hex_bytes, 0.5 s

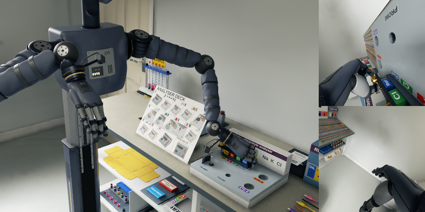R -182 435 875, 0 100 0, 65 0 -76, 96, tips 15 -12 123, 21 106 124, 4 106 125, -13 107 122, -28 104 102. L 446 786 1292, 81 54 22, -26 0 97, 13, tips 16 -29 124, 15 -68 125, 7 -45 63, -10 -43 56, -22 -42 51. Base. Camera 894, 1 39 92, 100 -3 0

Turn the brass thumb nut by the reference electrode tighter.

8098047FE8008008000008008008008008008008008008008008008008008008008027E980F45E8055ABB6E7F58A78068007B68017F980985980781284380181B83C800800800
